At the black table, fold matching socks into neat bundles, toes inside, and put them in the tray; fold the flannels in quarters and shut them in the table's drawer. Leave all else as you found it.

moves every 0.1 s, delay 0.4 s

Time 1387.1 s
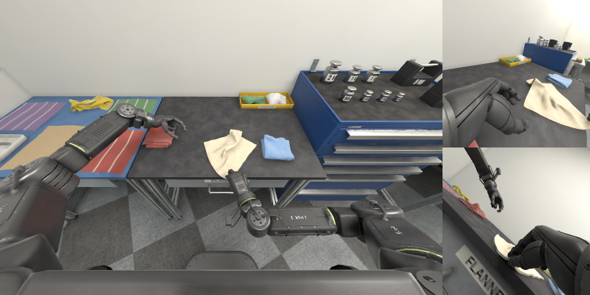C550 R507628323476571566476430567000t512533605i519541605m506544607r492534549l482533545e599600274 L455611364567564462451500413037t513485604i520436606m505436605r492466555l482467550e398577288 E500550

R504468516499503500500l500501499
R504468518
R505470519499503500500r500501499
R505471520499503500500l500501500
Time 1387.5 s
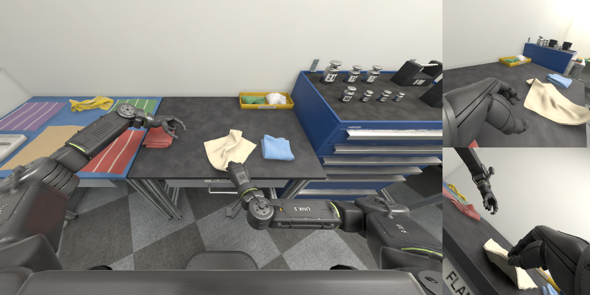C550 R508618327478573565477431569000t512533605i519541605m507544607r492535548l482534543e599598275 L456611364567564462451500413037t513485604i520436606m505436605r492466555l482467550e398577288 E500550

R505473520
R505476519499502499500
R505479518500502499500e500486513
R504483516
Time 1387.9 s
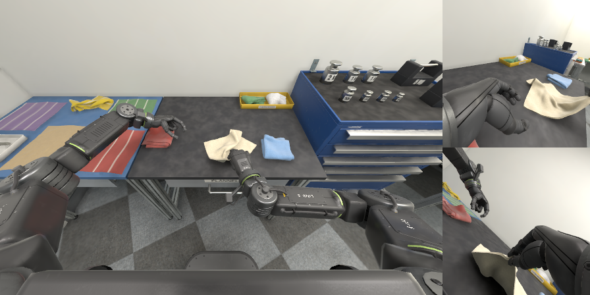C550 R510609333480574565479432570000t512533605i519541605m507544607r491536547l482535543e599595279 L456611364567564462451500413037t513485604i520436606m505436605r492466555l482467550e398577288 E500550

R503488510500501500500
hold
R501497501
hold
